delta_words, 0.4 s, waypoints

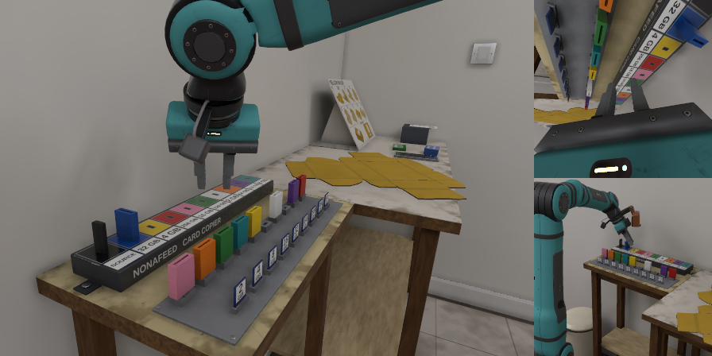R -73 146 471, -8 87 49, -99 -1 -14, 25. Camera 258, 1 29 96, 100 -4 0

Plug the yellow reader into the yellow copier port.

R right 51 down 12 away 18 cw 21 tipright 1
